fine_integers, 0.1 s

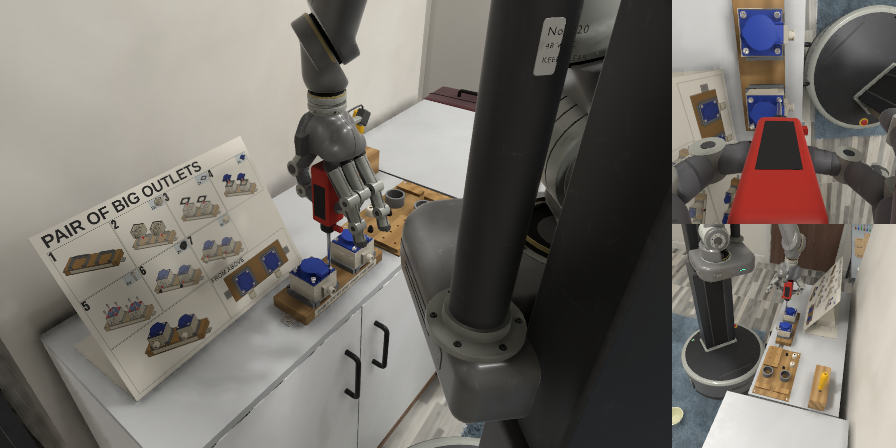R 346 281 221, -4 0 -100, -75 -66 3, 36, tips 0 -35 156, 30 95 177, 0 24 156, -30 95 176. Base. Camera -335 336 674, 81 -8 -58, -10 -99 -1
34613,28072,22077,28459,-12876,-611,3550,0,-3460,15597,3034,9469,17651,0,2420,15644,-3034,9478,17603,0,0,0

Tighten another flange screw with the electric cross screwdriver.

34533,27948,21279,28377,-12840,-601,2021,0,-1542,14929,3034,9436,17665,0,-529,14130,-3034,9444,17618,15,4,3
